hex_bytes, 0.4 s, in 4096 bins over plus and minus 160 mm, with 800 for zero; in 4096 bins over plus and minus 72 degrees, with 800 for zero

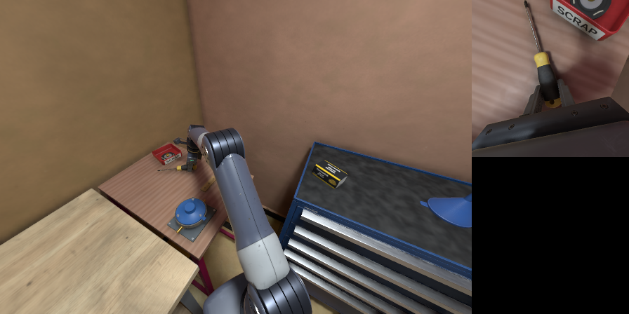R -240 594 635, -31 95 4, -10 -8 99, 31. Base. Camera 612, 0 64 77, 100 0 0

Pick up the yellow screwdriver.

8557966667F37FC7EDFFF800800800
